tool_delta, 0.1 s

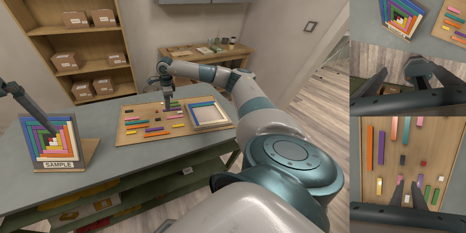R -43 510 603, 0 100 0, -20 0 98, 23. L -376 258 176, 0 100 0, 77 0 64, 128. Base. Head -40 44. Camera 1441, 0 70 72, 100 0 0

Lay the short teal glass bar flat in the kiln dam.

R580488500500500500500 L500500500500500500500
